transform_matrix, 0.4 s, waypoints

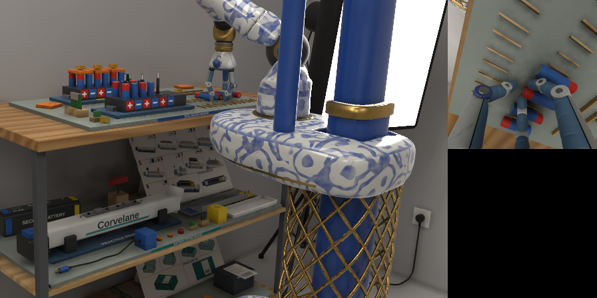R 461 -192 888, -1 0 -100, 100 0 -1, 22, tips 0 -18 147, 17 9 147, -17 9 147. Base. Camera -839 1209 1186, 65 -72 -24, -73 -68 5
matrix: 0.005 1.000 -0.008 0.461 1.000 -0.005 -0.003 -0.192 -0.003 -0.008 -1.000 0.888; gripper: 0.022; thumb: 0.000 -0.018 0.147; index: 0.017 0.009 0.147; middle: -0.017 0.009 0.147
base: 0.000 0.000 0.000

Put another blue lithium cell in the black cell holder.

matrix: 0.005 1.000 -0.008 0.462 1.000 -0.005 -0.003 -0.192 -0.003 -0.008 -1.000 0.888; gripper: 0.005; thumb: 0.000 -0.017 0.146; index: 0.012 0.007 0.145; middle: -0.013 0.007 0.145
